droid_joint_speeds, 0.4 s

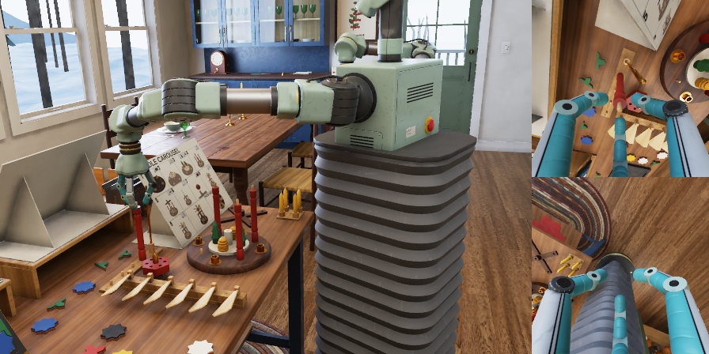R joints 114 69 -99 120 -117 120 -15, 389 -350 356, 0 0 -100, -90 -43 0, 44, tips 0 -30 146, 26 15 147, -26 15 147. L joints 98 52 -119 65 -100 85 -123, 557 480 195, 1 0 -100, -28 -96 0, 39, tips 0 26 147, 24 -14 146, -24 -14 146. Torso joints 486. Base. Camera -618 1187 672, 65 -70 -30, -74 -67 -3

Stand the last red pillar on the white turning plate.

[0.00, 0.00, 0.00, 0.00, 0.00, 0.00, 0.00, 0.69, 0.000, 0.000, 0.000, 0.000, 0.000, 0.000, 0.000, 0.000, 0.000, -0.06, -0.02, 0.01, -0.04, 0.02, -0.04, -0.03, 0.81, 0.000, -0.016, 0.000, -0.011, 0.006, 0.000, 0.012, 0.007, 0.000, 0.000, 0.000, 0.000, 0.000]
